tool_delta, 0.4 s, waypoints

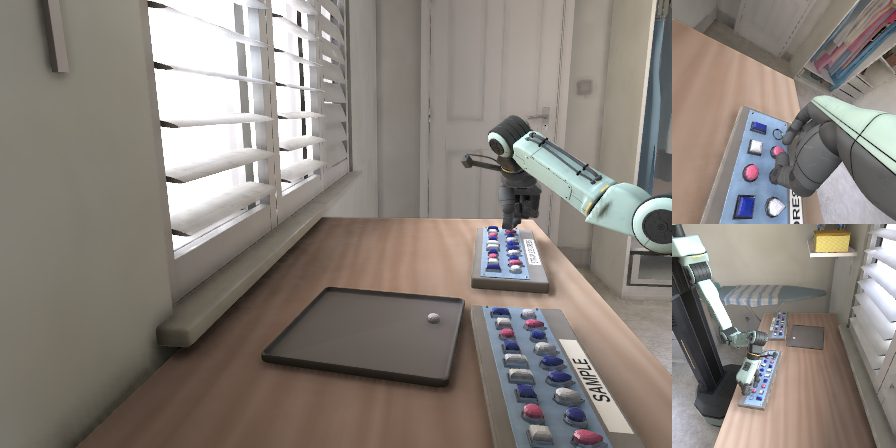R 421 293 1168, 0 100 0, 59 0 81, 6, tips 22 37 129, 24 72 131, 8 52 82, -13 50 73. Base. Camera 333, -1 22 97, 100 3 0

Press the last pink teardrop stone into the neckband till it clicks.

R501504501500500500499t500502500i500501499m500500507r500499507 B500500500
